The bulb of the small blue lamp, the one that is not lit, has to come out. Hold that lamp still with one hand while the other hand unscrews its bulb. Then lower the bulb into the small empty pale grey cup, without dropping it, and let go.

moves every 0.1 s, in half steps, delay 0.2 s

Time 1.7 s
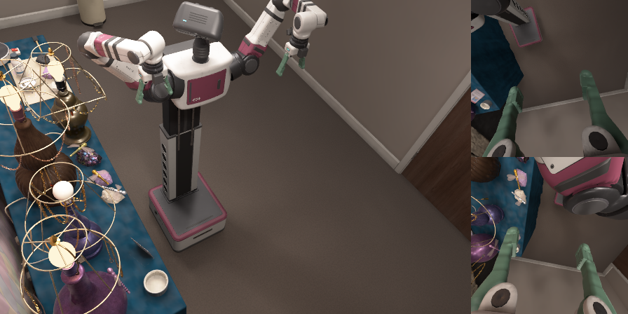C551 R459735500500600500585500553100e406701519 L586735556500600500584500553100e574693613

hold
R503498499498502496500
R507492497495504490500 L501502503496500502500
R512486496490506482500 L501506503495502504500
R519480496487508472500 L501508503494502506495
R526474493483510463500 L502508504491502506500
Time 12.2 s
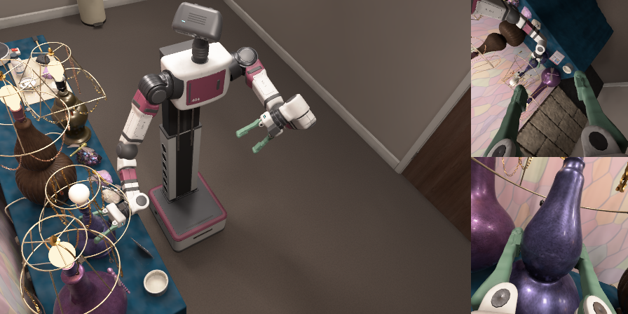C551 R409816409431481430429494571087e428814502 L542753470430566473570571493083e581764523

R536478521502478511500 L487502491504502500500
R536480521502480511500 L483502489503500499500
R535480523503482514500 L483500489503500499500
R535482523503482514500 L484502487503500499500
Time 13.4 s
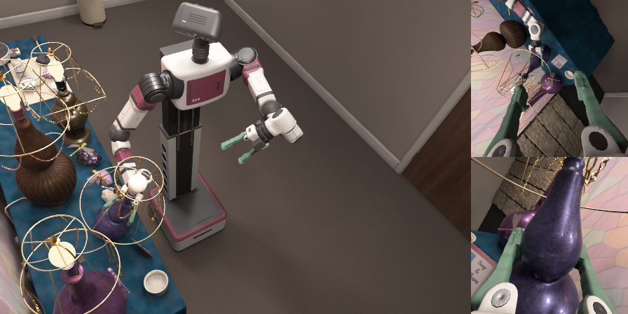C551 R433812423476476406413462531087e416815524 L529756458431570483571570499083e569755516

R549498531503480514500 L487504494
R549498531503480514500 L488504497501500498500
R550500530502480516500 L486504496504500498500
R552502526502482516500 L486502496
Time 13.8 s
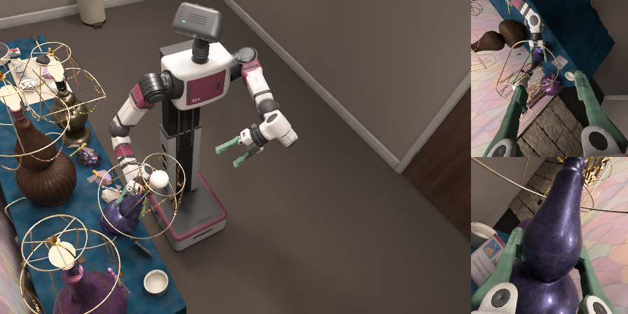C551 R443813429493477403414452518087e414814530 L525758455431571485572570500083e565752514

R551504524503482514500 L488502497501498498500
R551504521504480512500 L491504499501498498500
R549504520504480512500 L493504500501500498500
R546504520503482514500 L494502501501500498500
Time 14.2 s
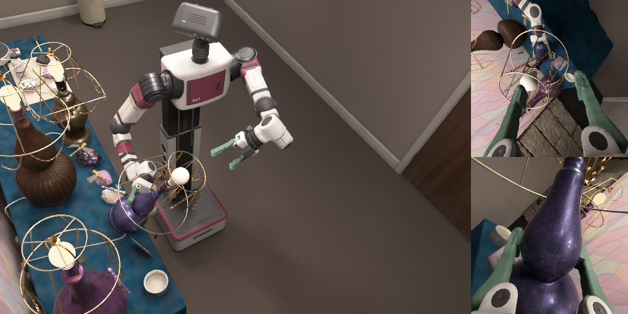C551 R454815433509479403419442505087e414814534 L521759453432572486573569502083e562748513

R539504518504484512500 L495500504
R531504515505486510500 L495500504500500500500
R523502512503490507500 L496500502
R517500511502494504500 L498500503500500500500
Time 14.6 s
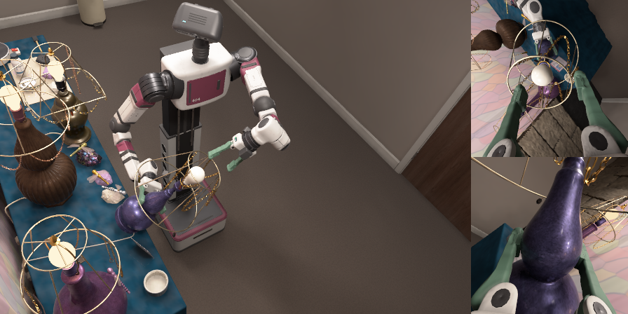C551 R463818437524484404425434493087e414814536 L519760452433573487573568503083e560747513

R510496507502496504500 L500498504
L501498506500500500500
hold
hold
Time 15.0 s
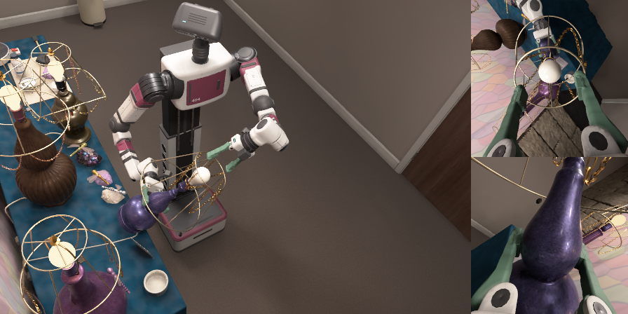C551 R465819437528486405428432488087e414814536 L518761451433573488574568503083e559746513

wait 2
R503492507 L503496509
R505492510 L504494512
R505490510 L504494512
L505496510
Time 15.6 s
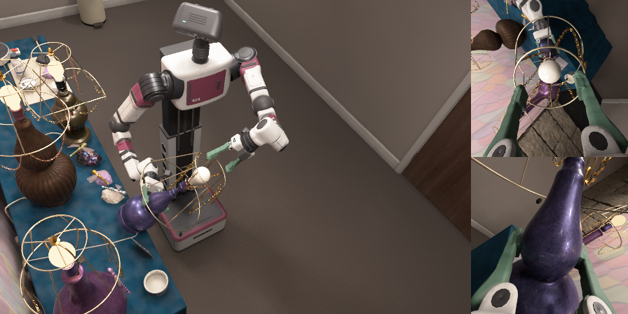C551 R465819438528486405428432488087e414814536 L518761452433573488574568503083e559746513

R503492507 L505498508
hold
hold
L498502503502498501500
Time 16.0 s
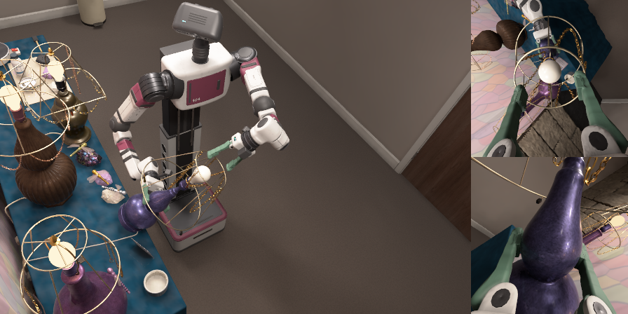C551 R466819439528486405428432489087e414814537 L519760453433573488574568503083e560747513

L493506500506496502497
L485516497511494502500
L477526492512492503495
L469534492511492502500
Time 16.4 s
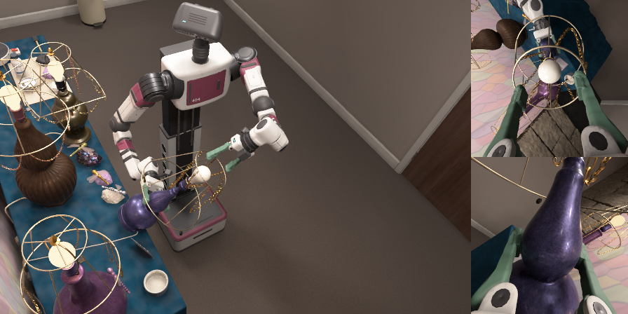C551 R466819438528486405428432488087e414814537 L518761452433573489573568506083e559746513

L466540494509494501497
L468538498
L473532502
L479524503
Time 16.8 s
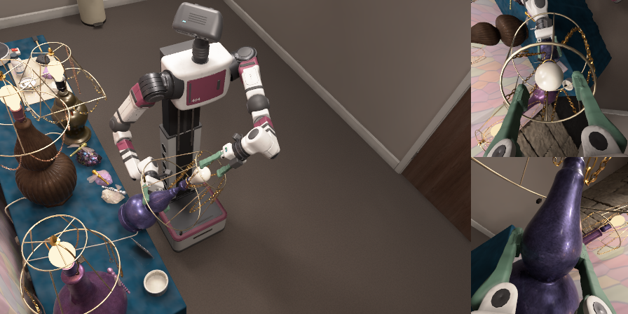C551 R466819438528486405428432488087e414814537 L511769449432573492571568516075e553744512

L488512504500498500477
L494506506
hold
hold
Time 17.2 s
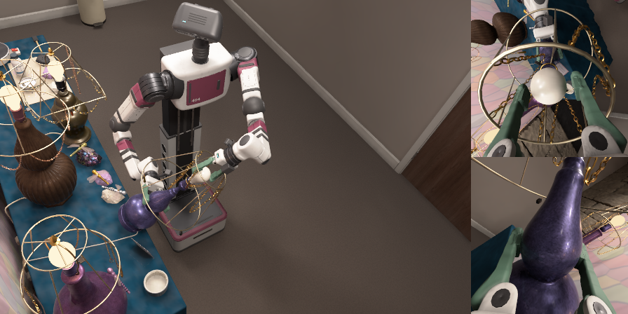C551 R466819438528486405428432488087e414814537 L505775448432573492571568517071e550748511

hold
hold
L503496507500500500493
L503496507519478503500
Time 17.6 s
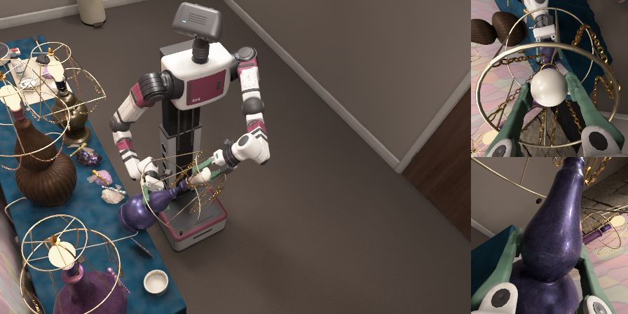C551 R466819438528486405428432488087e414814537 L505776448432573492571568517057e550748511

L503496507552442508500
L503498507572420511500
R502492504498500499500 L504498505576416511500
L504496505578416512500
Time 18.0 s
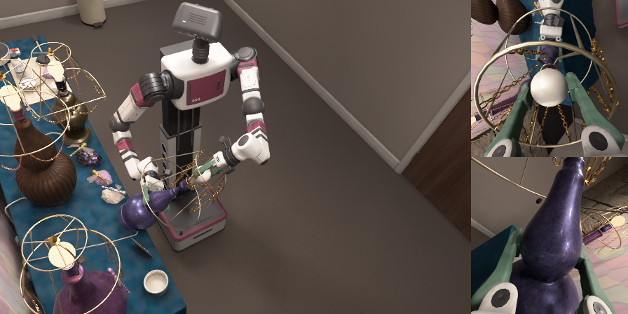C551 R466819438528487405428432488087e414814537 L505775448433573492559560554057e550748511

L503496507578414512500
L503496507577414509500
L504496505577416509500
L504496505576414511500
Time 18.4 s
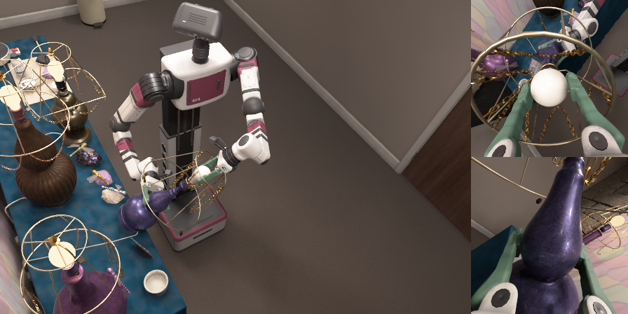C551 R466819438528486405428432489087e414814537 L505775448432573492503514599057e550748511

L503496507576414511504
L504498505577414509500
L504496505579414510500
L504496505576414511500
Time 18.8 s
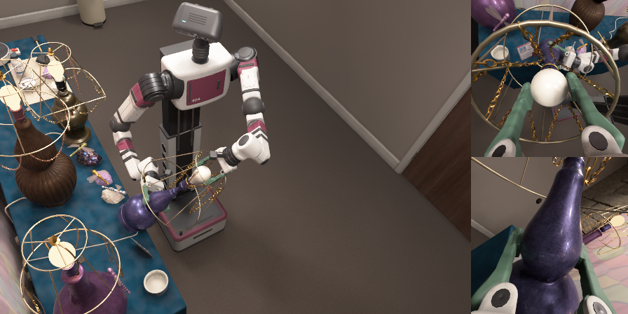C551 R466819438528486405428432489087e414814537 L505775448433573492444457571057e550748511

L503496507576414511500
L503496507579416510500
L503496507579416510500
L503496507576414511500
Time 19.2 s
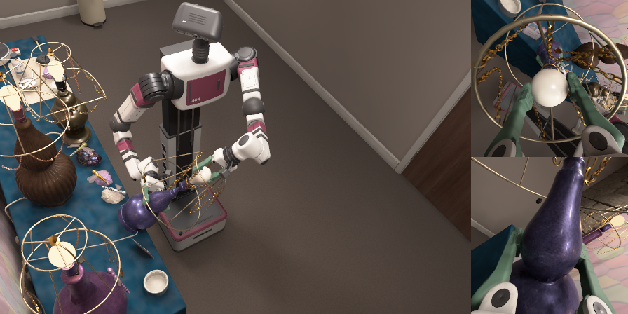C551 R466819438528486405428432489087e414814537 L505775448433573492427432489057e550748511

L504498505576414511500
L504496505576416511500
R503492507 L504496505577414509500
L504496505579414510500
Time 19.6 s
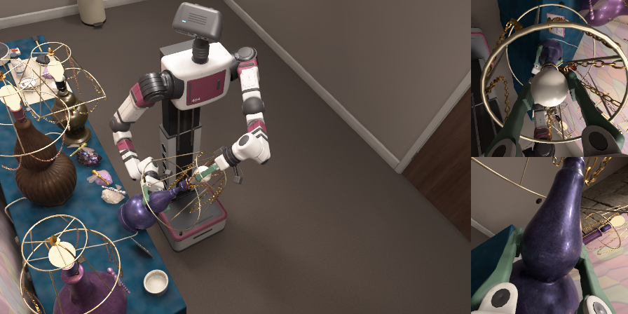C551 R466819438528486405428432489087e414814537 L505775448432573492465458416057e550748511

L503496507578414512500
L503496507576414511500
L506498506577416509500
L506498506577416509500
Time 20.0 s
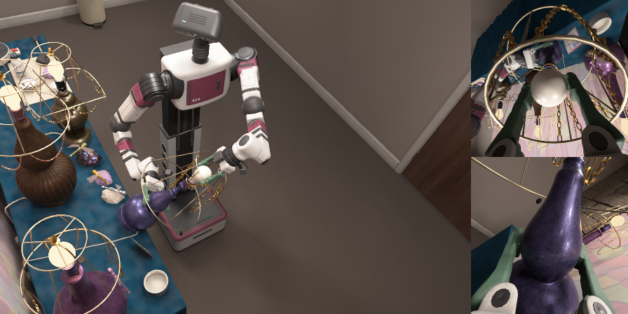C551 R466819438528486405428432489087e414814537 L505775448432573492528516405057e550747511

L504496505577414509511
L503496507557438508500
L503496507524472504500
hold
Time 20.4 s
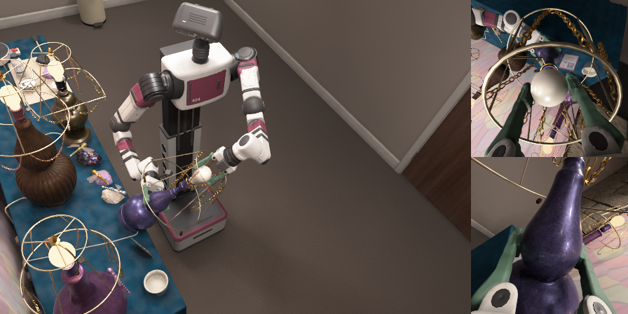C551 R466819438528486405428432489087e414814537 L505775448432573492570560462057e550747511

hold
hold
hold
L507490507478524498500
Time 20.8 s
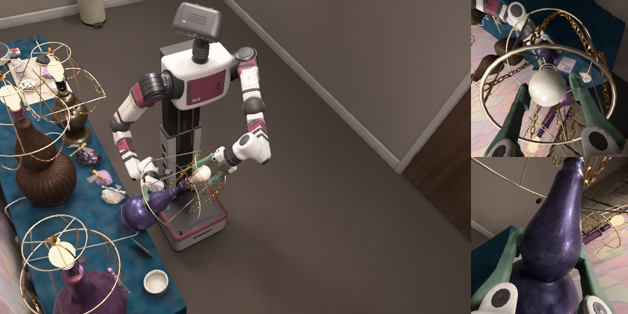C551 R465819438528486405427432489087e414814537 L506775448433573491572563470068e550748511

L518480509447558494500
L518482509428578489500
L510490507421584490500
L505496508421586490500
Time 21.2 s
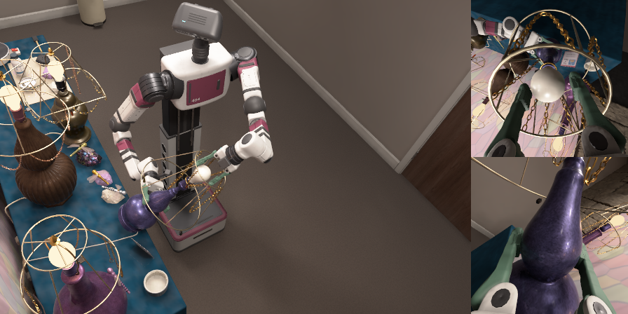C551 R465819438528486405427432489087e414814537 L508773449432573492560548436068e551747511

L501496506421586490500
L501498506421584490500
L503498507421584490500
L503498507421586490500
